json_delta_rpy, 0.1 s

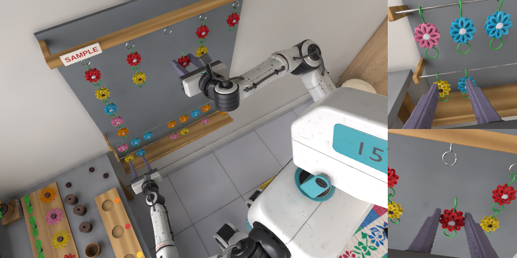R 588 -19 575, 89 -23 -38, -25 -97 1, 45. L 654 246 42, 90 -23 -37, -25 -97 0, 52. Base. Camera 144 354 1190, 34 -33 -88, -69 -73 0

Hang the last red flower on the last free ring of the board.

{"right": {"position": {"x": 3.8, "y": 5.0, "z": 13.3}, "grip": 0.33}, "left": {"position": {"x": 3.8, "y": 7.8, "z": -10.4}}}
